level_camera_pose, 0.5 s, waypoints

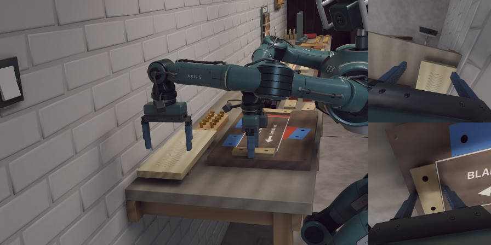R 188 480 1364, 0 100 0, 30 0 95, 70. L -70 397 1211, 1 100 1, -95 0 30, 110. Base. Camera 523, -2 27 96, 100 6 0
R547620591500600500530500595070 L483599553501600501405500530110 B500500500

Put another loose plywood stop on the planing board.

R547612593500600500529500596070
